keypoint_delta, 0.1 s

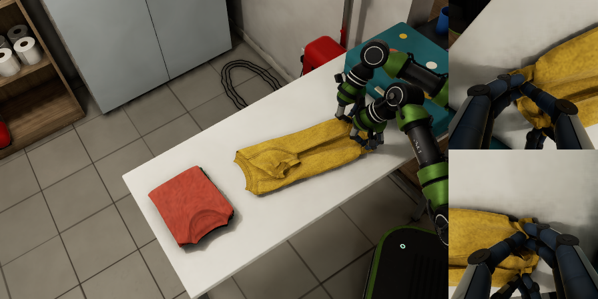R 264 1109 882, 5 100 -5, 89 -3 45, 0, tips 0 -4 144, 12 9 147, -12 6 147. L 296 1110 785, 5 100 6, -98 3 20, 0, tips 0 4 144, 12 -7 145, -12 -7 147. Base. Camera 1136, -9 81 58, 99 12 0

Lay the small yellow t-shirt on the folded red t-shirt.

R487485495499500499499500499t500526483i500475486m500476487 L487485496500499499500499499t500473482i500520489m500526485 B500500500
